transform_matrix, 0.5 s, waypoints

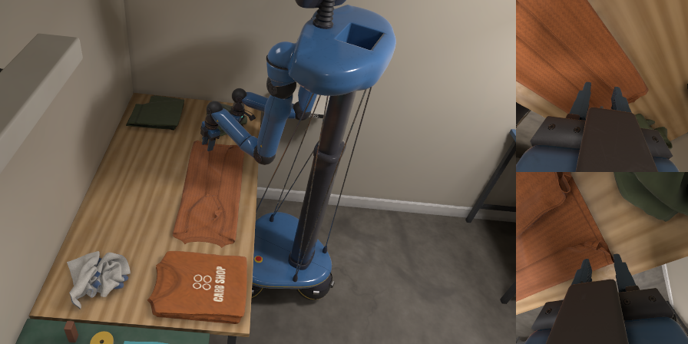R 400 -64 98, 1 4 -100, 15 -99 -4, 43. L 444 139 129, 13 2 -99, 89 -43 11, 40. Base. Camera -438 1595 1479, 29 -69 -66, -88 -46 10
right matrix: 0.989 0.151 0.006 0.400 0.150 -0.988 0.041 -0.064 0.012 -0.039 -0.999 0.098; gripper: 0.043
left matrix: 0.428 0.894 0.131 0.444 0.901 -0.434 0.016 0.139 0.071 0.111 -0.991 0.129; gripper: 0.040
base: 0.000 0.000 0.000

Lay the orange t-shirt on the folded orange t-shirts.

right matrix: 0.935 0.353 -0.025 0.374 0.354 -0.933 0.060 -0.071 -0.002 -0.065 -0.998 0.065
left matrix: 0.706 0.706 0.062 0.527 0.706 -0.708 0.010 0.070 0.051 0.037 -0.998 0.091; gripper: 0.044
